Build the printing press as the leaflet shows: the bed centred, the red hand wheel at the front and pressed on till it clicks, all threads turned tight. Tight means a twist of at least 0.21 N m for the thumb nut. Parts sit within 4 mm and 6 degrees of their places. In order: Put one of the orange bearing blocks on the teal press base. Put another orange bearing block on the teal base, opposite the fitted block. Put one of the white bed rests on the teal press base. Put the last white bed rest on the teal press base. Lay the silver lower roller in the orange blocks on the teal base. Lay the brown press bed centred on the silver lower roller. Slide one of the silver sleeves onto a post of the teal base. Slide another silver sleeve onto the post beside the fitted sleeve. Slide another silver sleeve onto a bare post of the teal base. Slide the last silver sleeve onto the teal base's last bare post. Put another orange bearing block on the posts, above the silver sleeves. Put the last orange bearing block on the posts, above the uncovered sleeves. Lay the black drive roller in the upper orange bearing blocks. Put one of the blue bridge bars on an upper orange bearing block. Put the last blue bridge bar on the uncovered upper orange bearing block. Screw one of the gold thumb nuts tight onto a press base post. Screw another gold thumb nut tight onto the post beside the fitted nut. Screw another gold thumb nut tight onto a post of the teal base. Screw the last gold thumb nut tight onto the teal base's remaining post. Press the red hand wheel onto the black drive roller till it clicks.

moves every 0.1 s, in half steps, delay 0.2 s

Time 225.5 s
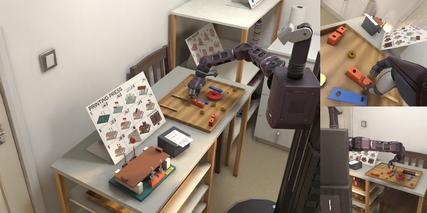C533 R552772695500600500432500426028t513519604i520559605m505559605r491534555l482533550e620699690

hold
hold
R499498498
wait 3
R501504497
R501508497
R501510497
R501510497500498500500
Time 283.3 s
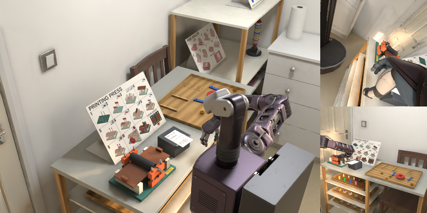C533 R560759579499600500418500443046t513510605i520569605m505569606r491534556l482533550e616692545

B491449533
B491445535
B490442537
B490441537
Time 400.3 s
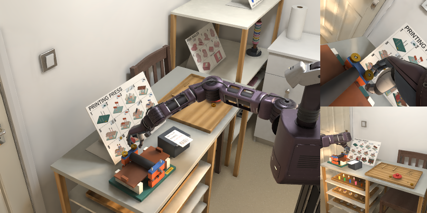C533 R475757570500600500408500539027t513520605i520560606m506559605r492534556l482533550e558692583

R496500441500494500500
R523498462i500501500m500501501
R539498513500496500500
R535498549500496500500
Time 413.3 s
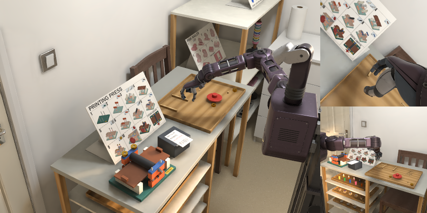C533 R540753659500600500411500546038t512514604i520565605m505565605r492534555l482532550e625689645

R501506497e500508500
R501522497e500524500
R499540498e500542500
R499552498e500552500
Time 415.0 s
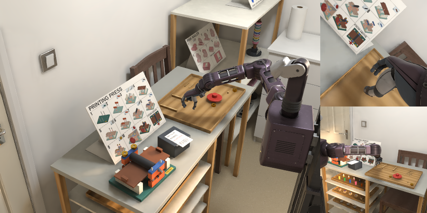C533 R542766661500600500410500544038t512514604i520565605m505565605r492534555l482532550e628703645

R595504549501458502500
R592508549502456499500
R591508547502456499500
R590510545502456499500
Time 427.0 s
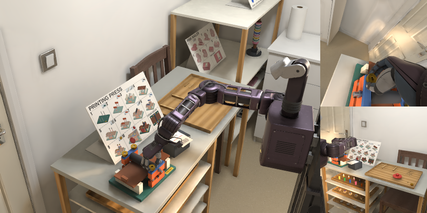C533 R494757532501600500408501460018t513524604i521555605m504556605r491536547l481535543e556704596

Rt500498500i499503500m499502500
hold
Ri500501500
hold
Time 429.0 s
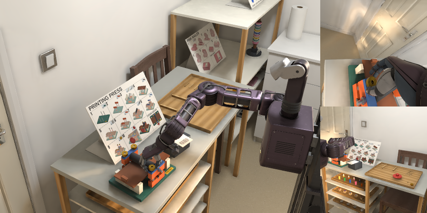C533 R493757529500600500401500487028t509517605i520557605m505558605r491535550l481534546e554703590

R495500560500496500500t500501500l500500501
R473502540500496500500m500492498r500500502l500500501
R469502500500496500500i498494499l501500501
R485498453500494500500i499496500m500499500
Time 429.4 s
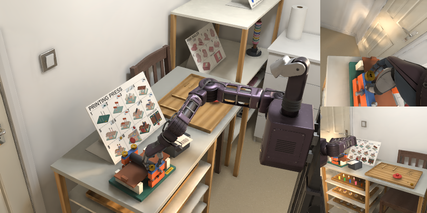C533 R495756535500600500401500483028t513521604i521563606m505560606r491535552l481533548e556702595

R511498439t500499500i500499500r500499502l501500501
R535500457500494500500t504502500r500499501
R535500499t506506500l500500501
R515500547500494500500t502502500r500500501
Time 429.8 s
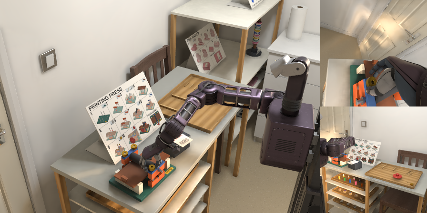C533 R494757529500600500402500480028t510517605i520557605m505558605r491534554l482533549e554703591

R492500559t500501500m500497499
R470500540500496500500m500492498
R470500497500496500500i498494499
R486500452500494500500m500499500
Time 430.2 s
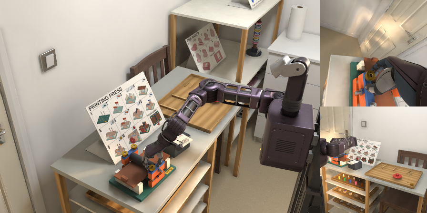C533 R495757535500600500403500476028t513521605i522563606m505560606r491534555l482533549e556703596

R516500438502494499500
R537500461501494502500t504502500
R534500502501496502500t506506499
R512500546500496500500t502502500
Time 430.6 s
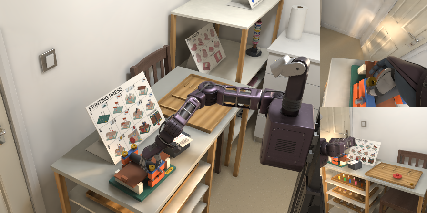C533 R494757529500600500404500473028t510517605i520558605m505558605r491534555l482533549e554704592

R488500560499496498500i500501500
R467500537500496500500m499492498
R470500497500496500500t499500500i499494499
R493498450500494500500i499496500m500499500
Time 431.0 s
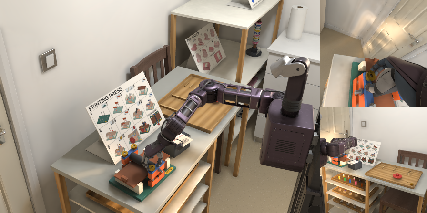C533 R494757535500600500405500470028t513521605i521563606m505560606r491534555l482533549e556704597

R520500441500494500500i500499500l500500501
R538498462501494502500t504502500m500501500
R534500505501496502500t506505500
R509500549500496500500t502502500
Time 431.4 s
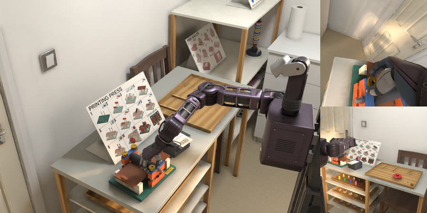C533 R494757529500600500406500466027t510517605i520558605m505558605r491534555l482533550e555705593

R484500557499496498500
R465500534500496500500t499500500m500492498
R463500509500496500500
Ri499495500m500499500e490482480
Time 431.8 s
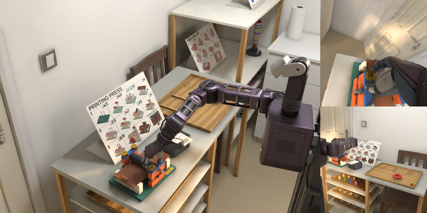C533 R494757535500600500407500463028t513521605i521563606m505560605r491534555l482533550e557705598

Ri500499500
hold
hold
R513498468
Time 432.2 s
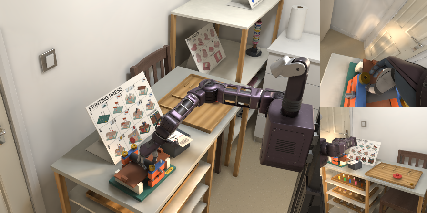C533 R490757535500600500408500462024t513521605i520557605m505558605r491534555l482533550e556703596

R525500442500496500500
R539498452500494500500
R543498485500494500500t506504500
R517500534501496502500t503504499
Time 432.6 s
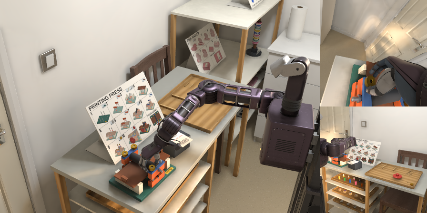C533 R494757529500600499408500460028t510517605i520558605m505558605r491534555l482533550e555703593

R489500559500496500500t501501500
R466502547502496499500
R462502512502496499500m499492498
R485500465500494500500i498494499m500498499
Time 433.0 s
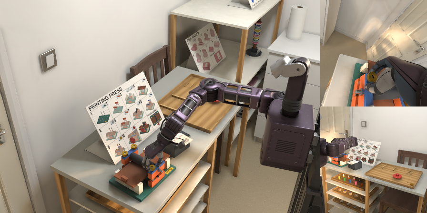C533 R495757534499600500410499457029t513521604i522563606m506562606r491534555l482533550e557703598

R516498438i499498500
R539498457500496500500m500501500
R543498490500494500500t505505499
R515500535500494500500i500501500
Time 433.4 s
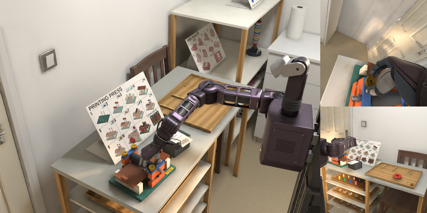C533 R494757530500600500411500455029t509516605i520558605m505557605r491534555l482533550e555704594

R484500557m500499500
R461502543500496500500m499494499
R461502510m499492499e490502480
R488500465500496500500i499494499m500498499e485496465
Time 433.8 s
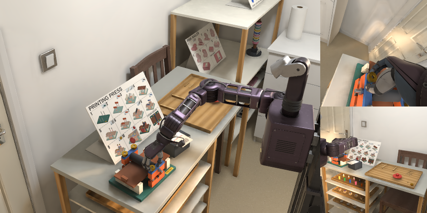C533 R495757534500600500413500451029t513521604i521563606m506562606r491534555l482533550e557704598

R520498441501494502500i500498500m500499500e486494471
R542498457501494502500m500501500
R542498492500494500500t506505500
R513500536500496500500
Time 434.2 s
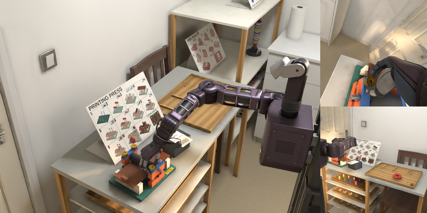C533 R494757530500600500414500448029t509516604i520558605m505557605r491534555l482533550e555704594

R479500558500496500500t501501500
R460502542500496500500m499494499
R461502505502496499500t499500500m499492498
R491500463500496500500i499494499m500498500
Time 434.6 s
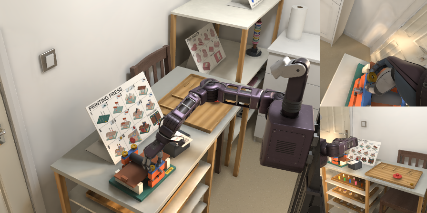C533 R493757535500600500416500445028t513521604i521563606m505560605r491534555l482533550e557705599

R522500441500496500500i500498499e489490474
R545498463500494500500i500500499
R542498495500494500500t506505500i500501500
R511500536500496500500
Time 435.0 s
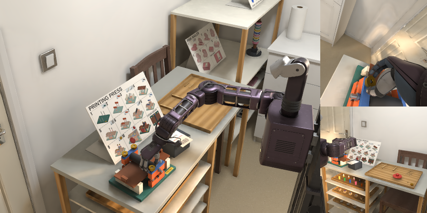C533 R495757529500600500418500442027t510518604i520557605m505558605r491534555l482533550e555704595

R477500554500496500500t501501500
R458502538500496500500
R460502504502496499500m499493498
R494500464500494500500i499494499
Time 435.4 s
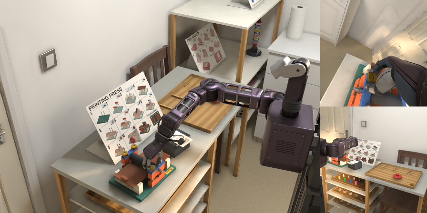C533 R494757534500600500420500440029t513521604i521563606m506561606r491534555l482533550e557704599

R527498445i499498500m500500499
R547498466501496502500m500501500
R543500497500494500500t505505500
R506500536500494500500e513496532
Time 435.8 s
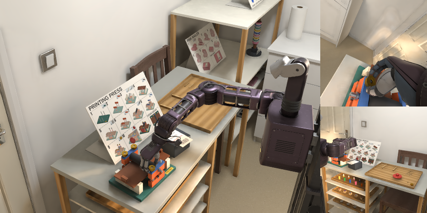C533 R494757530500600500422500437029t509516605i520558605m505557605r491534555l482533550e556705595

R475500551t501501500e508500521
R473502529m499494499
R488502496t500505500i500497499m499498499
R502500480i499496499
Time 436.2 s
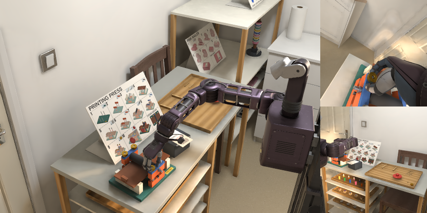C533 R495757534500600499424499434029t513521604i521563606m506562606r491534555l482533550e557704599

hold
Rt501504499i499497500m500497500
Rt502515495i499492498m500491497r500500498l501500498
R501500497500498500500t504525490i499487497m500486496
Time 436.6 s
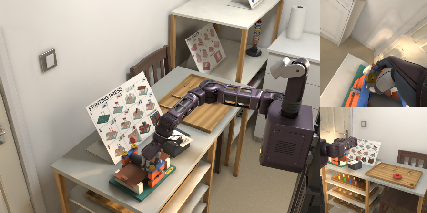C533 R494758533500600500424500435025t512523605i520559605m505562605r491534555l482533550e556705597

R501500497500502500500t504528488i499486496m500487495r500500498
R500498496500516500500t505528488i498486496r500500498l501500498
R501498494500532500500i498486496r500500498
R501498494500542500500t506527488r500500498l500500498
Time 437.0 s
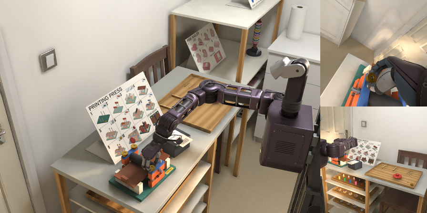C533 R494758533500600500422500437019t510525604i520557605m506557604r491534553l482533548e556704597

R501498497500546500500t508528488m499488496r500500498l500500498
R501498497500546500500
R501498497501542502500t509527488r500500498l500500498
R500498496501530502500
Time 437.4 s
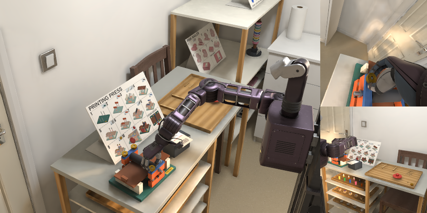C533 R494758532500600499408500461018t508525604i521556605m506557604r492534551l482533546e556702595

hold
Rt510528488r500501498l500501499
hold
hold
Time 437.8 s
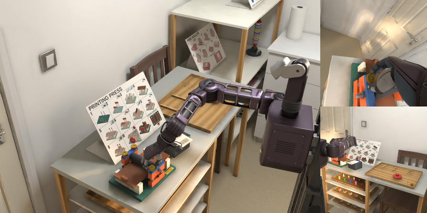C533 R494758532499600500404499474018t508525604i521556605m505557605r492534549l482533544e555702594

R501498497502516499500e497488488
R501500497502532499500t511528487r500501499l500501499
R501500497502544499500
R501498497500546500500
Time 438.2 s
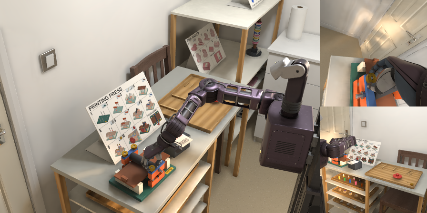C533 R494758532500600500402500479019t509525604i521556605m505557605r492535548l482534544e555701594

R500500496500546500500
R498500497500544500500
R499500498500530500500
R499498498t512528488i497486495m499488495
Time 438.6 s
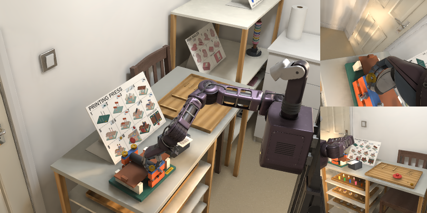C533 R494758532500600500401500511019t509525604i521556605m505557605r492536547l481535543e553701587

hold
hold
R500500500
Rt502515495i499494498m500494498
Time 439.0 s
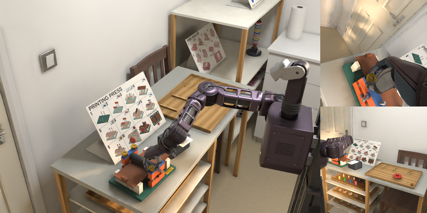C533 R494758532500600500401500517018t516525604i520555605m505557605r492536547l481535543e553701586

Rt499500500i501500500m501500500
Rt499498500i500502500m500502500
Rt499496500i500504500m500504500
Rt499493500i499506500m500506500r500500501l500500501
Rt498493500i499506501m500504501r500499504l500500503
Rt498496500i500502500m500501500r500499503l500499503
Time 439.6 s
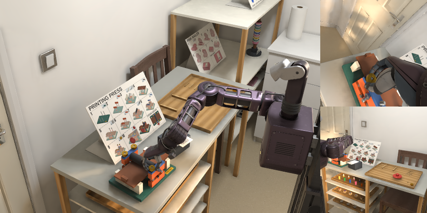C533 R494758532500600500402500517025t515521604i520558605m505560605r492536547l481535543e553701586

Rt498499500m500499500r500499505l501498505
R502498499500480500500t499501500r500499504
R502498499500442500500r500499504l500500502
R503500501500412500500r500500502l500500501
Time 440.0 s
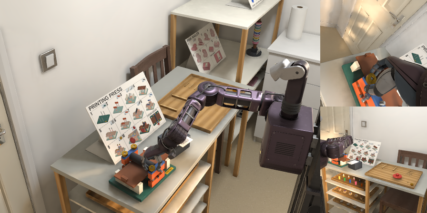C533 R494758532500600500401500514032t513517604i520561605m505562605r492534553l482533548e553701586

R503500501500398500500r500500502l500500501
R502498499500396500500l501499502
R501498497498396501500l500500501
R499496498498414504500l500500501
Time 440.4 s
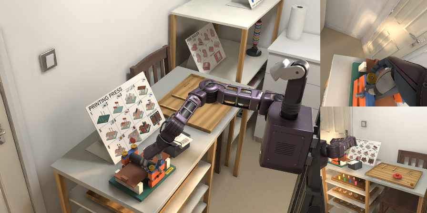C533 R494758532501600501411501454032t513517604i520561605m505562605r492534555l482533549e556704596

R499498498498450504500
Re500502500
hold
Rt500505500i500496500m500496500
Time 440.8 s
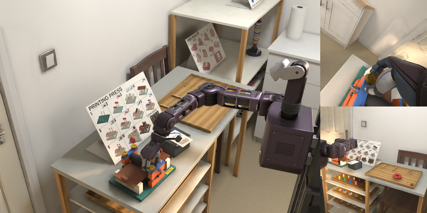C533 R494758532500600499435499424032t513517604i520561605m505562605r492534556l482533550e556708597

R503500498502500499500
Rm500496500
Rt500504500i500496500m500496500
Rt500499500m500496500
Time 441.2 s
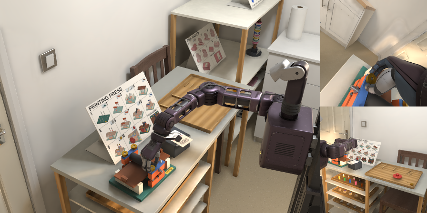C533 R494758532500600500436500423025t513521605i520558605m505558605r492534556l482533550e556707597

Ri500496500m500501500
Rt500510497i499497499m500496498r500500499l501500499
Rt502522493i498492497m500491496r500500497l501500498
Rt502526491i498490497m500488496
Rt502524492i498489497l500500498
Rr500500498l500500498
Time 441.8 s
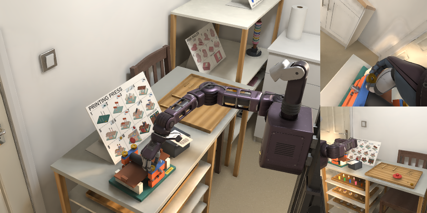C533 R494758532500600500436500424020t513523604i520556605m505556605r492534554l482533549e556707597

Rt501520493i499490497m499490496r500500498
R499498498500506500500t500518493i499491497r500500498l501500498
R499498498500522500500r500500498
R502498499500536500500t500520493r500500498l500500498
R500498500500544500500t501523492i498490497m500489496r500500498l500500498
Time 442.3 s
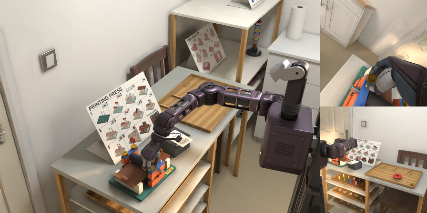C533 R494758532500600500434500425019t514523604i520555605m505556605r492534551l483533546e556707597

R500498500500546500500t503526490i498489497m500487495r500500498
R500498500500546500500t505527489i498488496m500486494r500501498l500501498
R498500501500546500500i498489496
R499500503502546499500t508526489
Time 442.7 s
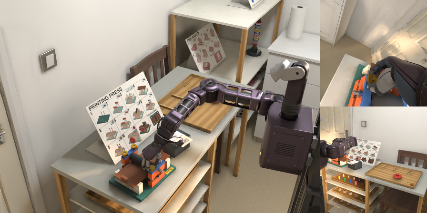C533 R494758532500600499416500446019t509524604i520554605m505557605r492534549l482533544e556703596

R499498503503548501500
R498498504503548501500t510526489i498491497m498484493r499501499l500501500
R499498503500540500500
R500500504500524500500
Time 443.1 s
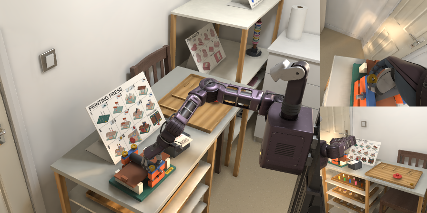C533 R494758531500600500404500474018t509525603i520553604m506557605r492534548l482534543e555701594

hold
hold
hold
Rt505515496i499494499m499491497
